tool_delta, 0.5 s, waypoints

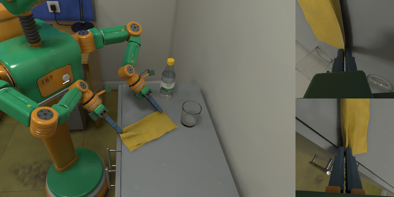R -84 710 550, 64 73 -24, 40 -59 -70, 3. L 86 712 672, 65 73 -22, -42 58 70, 3. Camera 738, 3 69 72, 100 -5 0

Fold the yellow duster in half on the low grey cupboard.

R501499498502500501510 L499500498498500501510
